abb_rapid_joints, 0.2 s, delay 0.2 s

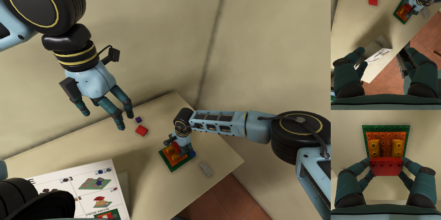R joints 82 3 -117 74 -90 62 -153, 444 25 84, 0 1 -100, 69 73 0, 57, tips 19 -35 130, 19 37 131, -19 37 131, -19 -36 131. L joints 121 66 -83 131 124 -106 152, 301 210 454, 0 0 -100, -17 -99 0, 89, tips 19 53 131, 19 -52 131, -19 -52 131, -19 52 131. Torso joints 750. Base. Head 14 49. Camera 127 20 708, 64 16 -75, 24 -97 0
T_ROB_R: MoveAbsJ [82.0,3.0,-116.7,74.2,-90.3,61.6,-153.4], vmax, fine, tool0;
T_ROB_R: g_MoveTo 56.6;
T_ROB_R: Set_thumb [18.7,-35.4,130.4];
T_ROB_R: Set_index [18.6,37.4,130.7];
T_ROB_R: Set_middle [-18.6,37.2,131.0];
T_ROB_R: Set_ring [-18.6,-35.7,130.9];
T_ROB_L: MoveAbsJ [121.0,65.8,-83.2,131.5,123.7,-106.4,152.0], vmax, fine, tool0;
T_ROB_L: g_MoveTo 89.0;
T_ROB_L: Set_thumb [18.6,52.8,131.1];
T_ROB_L: Set_index [18.6,-52.4,131.2];
T_ROB_L: Set_middle [-18.6,-52.4,131.2];
T_ROB_L: Set_ring [-18.6,52.4,131.2];
Set_torso [749.9];
Set_base [0.0,0.0,0.0];
Set_head [13.9,48.5];

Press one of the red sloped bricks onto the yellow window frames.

T_ROB_R: MoveAbsJ [82.1,3.0,-116.6,74.2,-90.1,61.9,-153.6], vmax, fine, tool0;
T_ROB_R: g_MoveTo 61.3;
T_ROB_R: Set_thumb [18.7,-39.0,130.5];
T_ROB_R: Set_index [18.6,40.8,130.7];
T_ROB_R: Set_middle [-18.6,40.6,131.0];
T_ROB_R: Set_ring [-18.6,-39.3,131.0];
T_ROB_L: MoveAbsJ [114.1,67.7,-87.6,131.8,113.5,-101.7,146.2], vmax, fine, tool0;
T_ROB_L: Set_thumb [18.6,52.5,131.1];
T_ROB_L: Set_index [18.6,-52.9,131.3];
T_ROB_L: Set_middle [-18.6,-52.9,131.3];
T_ROB_L: Set_ring [-18.6,52.9,131.3];
Set_base [0.0,0.1,0.0];
